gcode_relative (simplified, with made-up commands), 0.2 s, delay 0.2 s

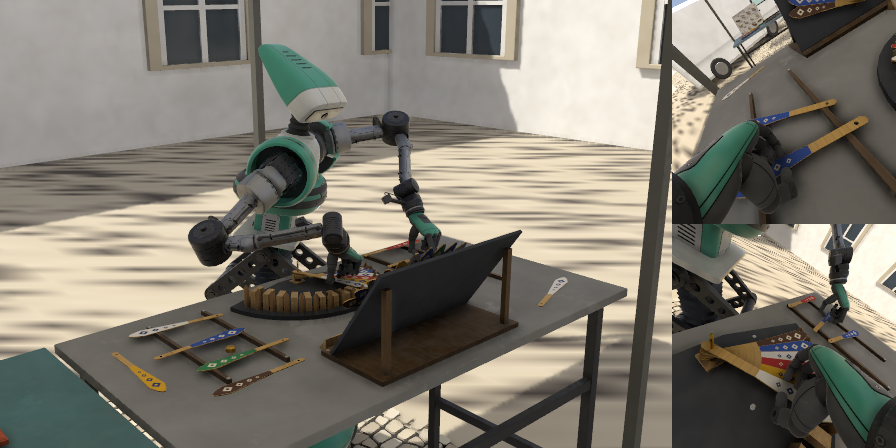R 235 -345 34, -18 8 -98, 33 94 2, 9, tips 18 29 107, 18 63 109, 6 44 68, -10 41 61, -22 40 55. L 440 -47 7, -9 -14 -99, -78 62 -1, 8, tips 18 -30 107, 18 -62 108, 6 -44 68, -10 -41 61, -22 -40 55. Base. Camera 579 -2240 757, -17 94 -28, 98 17 -1

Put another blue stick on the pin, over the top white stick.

T1 G91 G1 X0.5 Y0.0 Z6.2 A0.0 B0.0 C0.0 S14.4
T1 M100 (thumb) -0.6 -3.4 0.1
T1 M100 (index) -0.5 3.9 -0.4
T1 M100 (middle) 0.0 0.0 1.0
T1 M100 (little) -0.2 0.0 1.0
T2 G91 G1 X-2.2 Y0.3 Z43.5 A1.1 B-1.1 C-4.7 S4.9
